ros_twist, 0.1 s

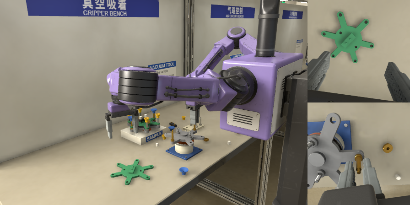R 381 -73 135, 0 0 -100, 10 -100 0, 18. L 450 337 197, 0 0 -100, 40 92 0, 94. Base. Camera -254 926 585, 64 -71 -29, -75 -67 -3

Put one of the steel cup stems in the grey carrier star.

right_twist: {linear: {x: 0.021, y: -0.043, z: 0.180}, angular: {x: 0.00, y: 0.00, z: 0.00}}
right_gripper: {position: 0.018}
left_twist: {linear: {x: 0.000, y: 0.000, z: 0.000}, angular: {x: 0.00, y: 0.00, z: 0.00}}
left_gripper: {position: 0.094}
cmd_vel: {linear: {x: 0.000, y: 0.000}, angular: {z: 0.00}}
